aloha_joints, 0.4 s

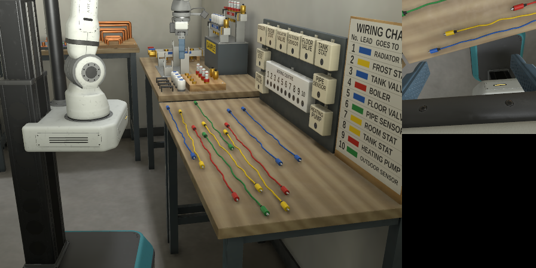R joints -33 1 119 0 60 33, 383 211 261, 0 0 -100, 0 -100 0, 110. Torso joints 438. Base. Camera 418 -1463 526, 2 94 -33, 100 -2 0
[-0.578, 0.024, 2.074, 0.000, 1.044, 0.578, 1.00, 0.438, 0.000, 0.000, 0.000]

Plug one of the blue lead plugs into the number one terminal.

[-0.578, 0.021, 2.069, 0.000, 1.051, 0.578, 1.00, 0.395, 0.000, 0.000, 0.000]
